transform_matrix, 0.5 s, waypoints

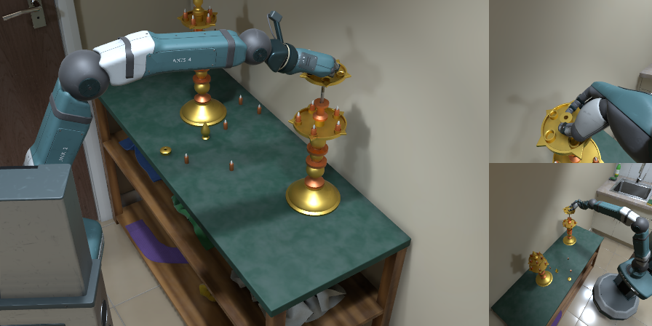R 332 -645 422, 69 -33 -64, -43 -90 0, 9, tips 15 30 124, 17 63 125, 6 45 63. Base. Camera -988 -404 1253, 76 -3 -65, -4 -100 0
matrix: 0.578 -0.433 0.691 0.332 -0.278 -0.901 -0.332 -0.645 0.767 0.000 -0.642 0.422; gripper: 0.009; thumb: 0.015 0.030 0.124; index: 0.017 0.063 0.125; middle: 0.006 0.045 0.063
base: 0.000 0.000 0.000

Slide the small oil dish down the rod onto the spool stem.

matrix: 0.576 -0.430 0.696 0.331 -0.274 -0.903 -0.332 -0.644 0.771 0.001 -0.637 0.413; gripper: 0.000; thumb: 0.019 0.047 0.119; index: 0.018 0.047 0.119; middle: 0.006 0.044 0.063
base: 0.000 0.000 -0.001
